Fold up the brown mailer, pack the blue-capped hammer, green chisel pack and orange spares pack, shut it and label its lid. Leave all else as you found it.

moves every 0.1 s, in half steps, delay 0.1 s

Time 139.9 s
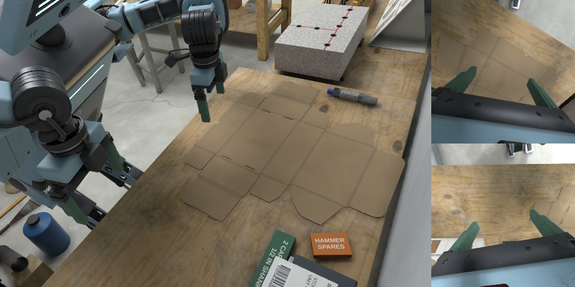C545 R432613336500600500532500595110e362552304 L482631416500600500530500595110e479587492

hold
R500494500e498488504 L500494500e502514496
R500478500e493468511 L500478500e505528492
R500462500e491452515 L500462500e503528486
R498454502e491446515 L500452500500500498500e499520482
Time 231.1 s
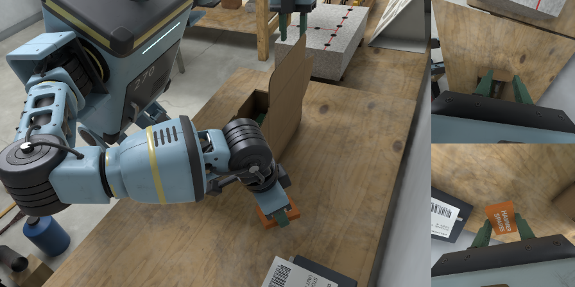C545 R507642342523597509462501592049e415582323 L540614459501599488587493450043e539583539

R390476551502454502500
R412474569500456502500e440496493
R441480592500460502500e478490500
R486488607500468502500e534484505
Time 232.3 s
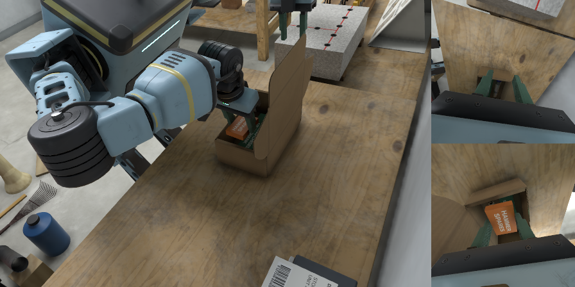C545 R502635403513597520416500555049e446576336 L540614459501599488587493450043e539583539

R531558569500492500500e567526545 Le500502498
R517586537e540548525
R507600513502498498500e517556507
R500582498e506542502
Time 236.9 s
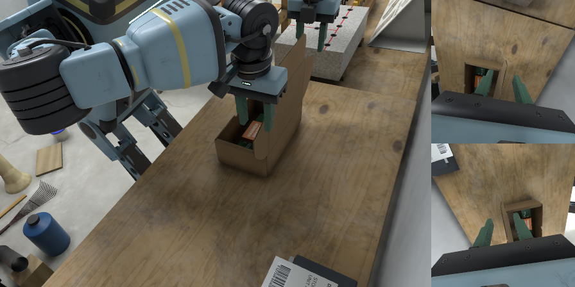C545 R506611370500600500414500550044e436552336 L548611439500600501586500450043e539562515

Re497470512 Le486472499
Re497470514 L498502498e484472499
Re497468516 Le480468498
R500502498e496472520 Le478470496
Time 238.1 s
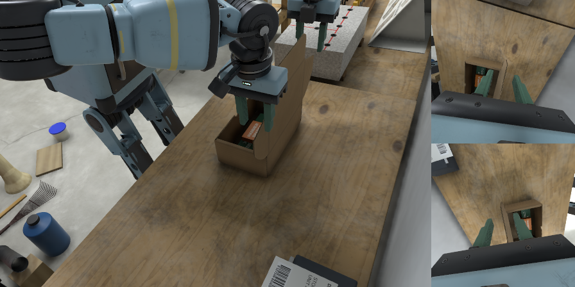C545 R506611370500600500414500550044e435540344 L547611439500600501586501450043e530550513

hold
hold
R500504498500500500493 L500504500500500500494
R502532496 L502530496502502502500
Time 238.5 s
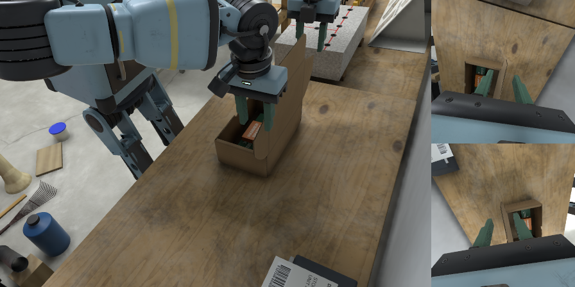C545 R506610370500600500414500550044e434539344 L548611439500600500586500450043e530550513

R502558496502500502479 L504558494502502502479e495524484
R500556498502504502500 L502558496500498502500
R498536498500508500477 L500534500498492500477
R494520502500510500500 L496518504500490500500
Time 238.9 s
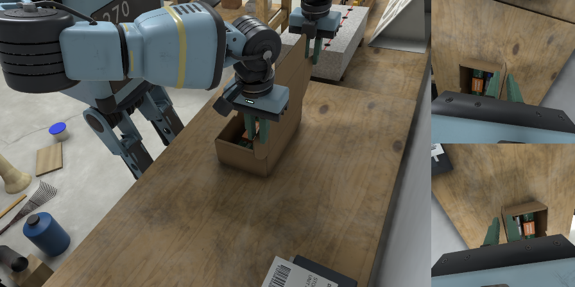C545 R506622369499600501415498553003e436545345 L548622439499600501587502451003e529555511

R494504504500512500500 L496504504500488500500
R491504507500528500500 L488504505502472500500
R485504515500546500500e492490495 L479502508502454500500
R482504519498556500500e492486495 L473504508500446498500
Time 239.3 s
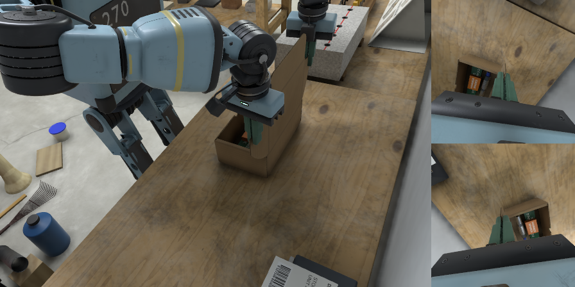C545 R504622371499600501427499569002e435544344 L546622440499600501596501471002e529555513

R482504523498558500500e494490498 L471504506500444498500
R486504525500558500500e496494498 L472504504500444500500
R488504525500558498500e500494500 L472504502500444500500
R490506527498556498500e502494502 L470504498498444498500
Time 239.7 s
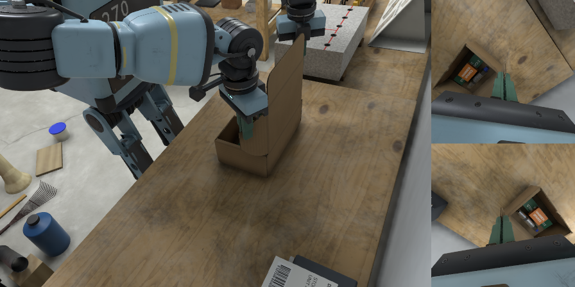C545 R500622376501600499463501593002e433542343 L540622440501600499599499512002e530555516

R492506527498556496500e504494504 L470506498496444498500
R494508528500556494500e504494504 L468506493496444498500
R496508530500556494500 L468506493494444496500
R498510530499556492500 L469508491492446495500
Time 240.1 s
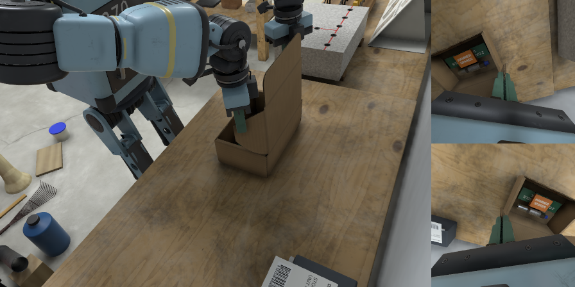C545 R498623382506600496503503600002e434540344 L533623439506600497585496552002e530555517

R496512530499556488500 L471510490489448493500
R496514530499554484500 L471512490485448491500e500506500
R496518528498550480500 L471516490483450489500e500508500
R492524525494542471500 L470524494477458482500e500516506
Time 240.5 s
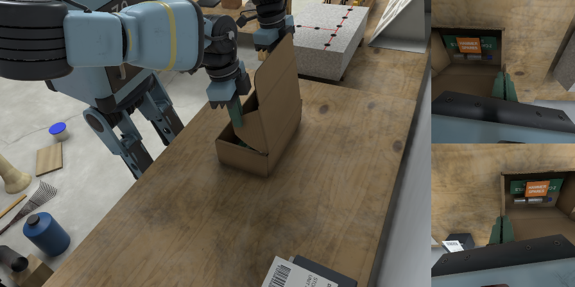C545 R497625389517598489542502591002e436540345 L527625437517598490559498581002e530556517

R486532523489532465500 L472530498472468474500
R481540517483516461500 L475538506471484466500
R479546510475502458500 L479544512473500458500
R480552504471496458500 L485548513474504454500
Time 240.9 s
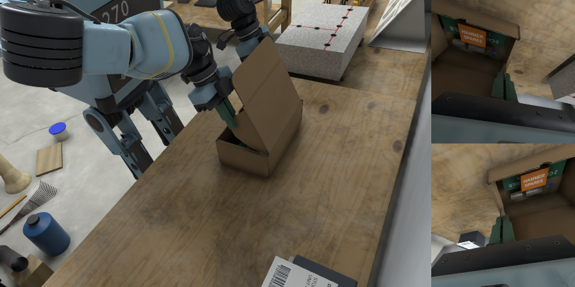C545 R493632393545585473553499585002e438547347 L522632439545585474549501587002e529564519

R486548503473498458500 L487546509475504458500
R492530501486500475500 L492528505484502477500e492538497
R496512500497500492500 L498510502492500493500e498508500
R500504498
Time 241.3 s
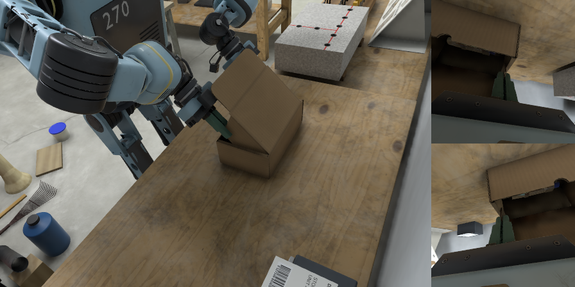C545 R491638394561570464551499586002e442558349 L519638440561571464550500586002e527572518

hold
R500504498502502500528
hold
hold
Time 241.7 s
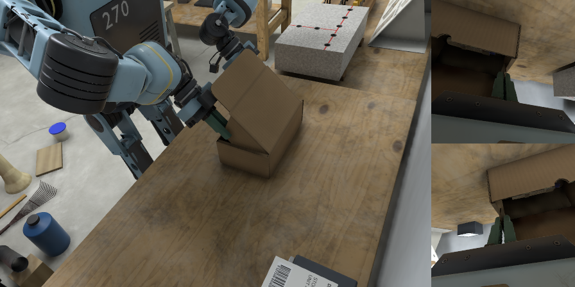C545 R491638394561571464551499586020e442558350 L519638440561570464550501586002e527572518

hold
R496492502502500500510
R469462510504498504500
R443434508507498511503
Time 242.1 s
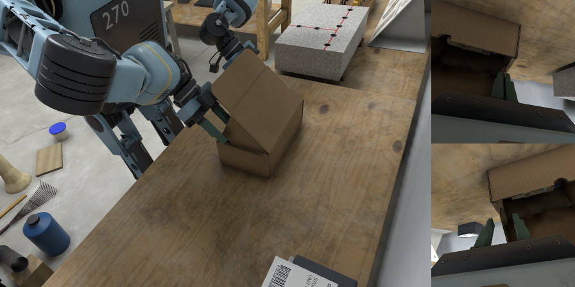C545 R490637394561571465551498586040e441558349 L519638440561571464550501586002e527572518

R444436470520496526500
R463448433531496539505e373408428
R495426439525498536500e403398460
R522400474512498527513e462404499
